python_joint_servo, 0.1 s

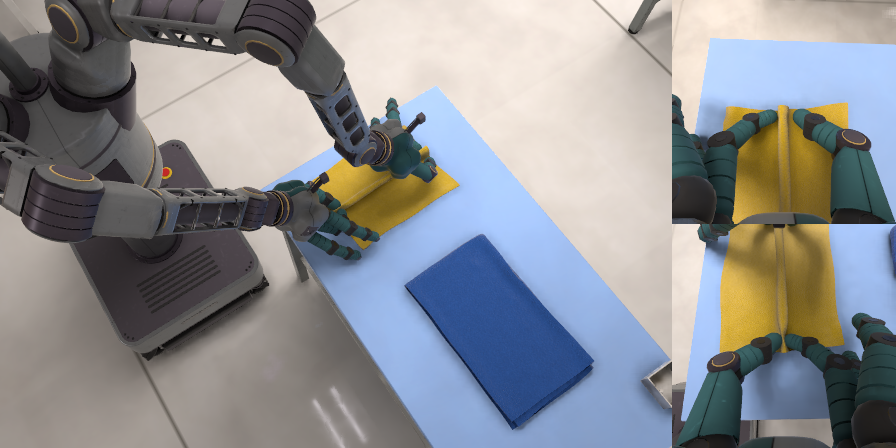R joints -25 83 16 94 -2 -5 27, 485 486 819, 2 62 -79, 100 0 3, 1, tips 0 -17 231, 37 124 233, 0 13 232, -37 125 232. L joints 22 56 -28 105 64 -27 81, 473 767 812, -2 61 -79, 100 3 0, 26, tips 0 31 231, 37 -163 208, 0 -24 233, -37 -161 209. Torso joints 212. Camera 1093 176 2396, -34 17 -93, 54 84 -5
right.servo_j([-0.430, 1.445, 0.273, 1.634, -0.040, -0.095, 0.465])
right.gripper.move(0.001)
right.move_thumb(0.000, -0.017, 0.231)
right.move_index(0.037, 0.124, 0.233)
right.move_middle(0.000, 0.013, 0.232)
right.move_ring(-0.037, 0.125, 0.232)
left.servo_j([0.388, 0.977, -0.485, 1.837, 1.122, -0.476, 1.418])
left.gripper.move(0.026)
left.move_thumb(0.000, 0.031, 0.231)
left.move_index(0.037, -0.163, 0.208)
left.move_middle(0.000, -0.024, 0.233)
left.move_ring(-0.037, -0.161, 0.209)
torso.move(0.212)

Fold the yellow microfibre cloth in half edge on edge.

right.servo_j([-0.405, 1.457, 0.291, 1.614, -0.046, -0.058, 0.465])
right.gripper.move(0.000)
right.move_thumb(0.000, 0.006, 0.220)
right.move_middle(0.000, -0.021, 0.215)
right.move_ring(-0.037, 0.124, 0.232)
left.servo_j([0.388, 0.977, -0.485, 1.836, 1.122, -0.475, 1.416])
left.gripper.move(0.000)
left.move_thumb(0.000, 0.006, 0.221)
left.move_index(0.037, -0.153, 0.216)
left.move_middle(0.000, 0.012, 0.217)
left.move_ring(-0.037, -0.150, 0.218)
